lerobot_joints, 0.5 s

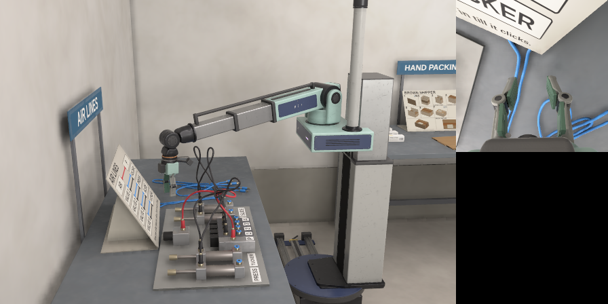R joints -25 82 169 169 0 -79 -5, 778 335 868, 4 2 -100, 50 -87 0, 46. Torso joints 717. Base. Camera 632 2211 1591, -5 -96 -28, -100 6 -1
{"j1.pos": -24.6, "j2.pos": 82.0, "j3.pos": 169.4, "j4.pos": 169.4, "j5.pos": 0.2, "j6.pos": -79.2, "j7.pos": -5.3, "grip.pos": 48, "t1.pos": 717.5, "forward.pos": 0.0, "left.pos": 0.0, "turn_left.pos": 0.0}

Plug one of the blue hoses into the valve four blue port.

{"j1.pos": -20.6, "j2.pos": 81.6, "j3.pos": 148.6, "j4.pos": 148.7, "j5.pos": 7.1, "j6.pos": -70.0, "j7.pos": -30.8, "grip.pos": 100, "t1.pos": 717.5, "forward.pos": 0.0, "left.pos": -0.1, "turn_left.pos": 0.0}
